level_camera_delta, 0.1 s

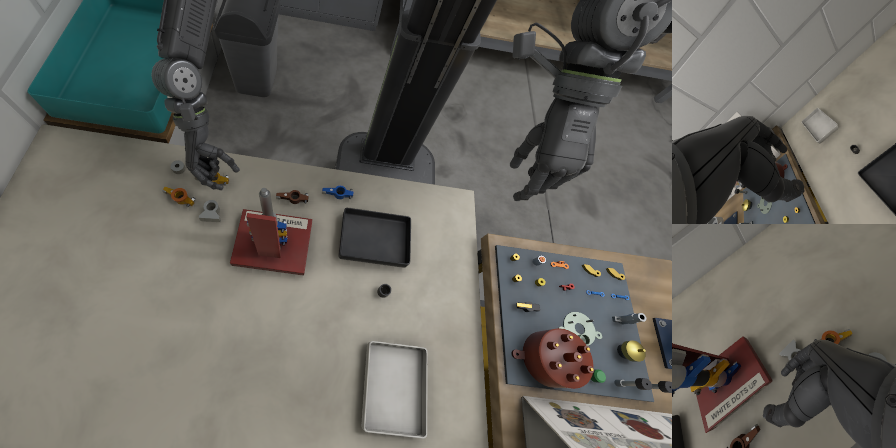R -162 652 376, 76 56 -32, -64 62 -45, 27, tips 13 12 104, 13 67 105, 5 36 62, -8 34 56, -18 33 50. L 297 388 247, 0 100 0, 11 0 99, 26, tips 12 -13 105, 13 -65 105, 5 -37 62, -9 -34 56, -18 -33 50. Base. Camera 748, 10 91 39, 99 -11 0

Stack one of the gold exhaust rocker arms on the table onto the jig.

R471520528491490516499t500500500i500500500m500500500r500500499l500500500 L500500500500500500500t500500500i500500500m500500499r500500499l500500500 B500500500
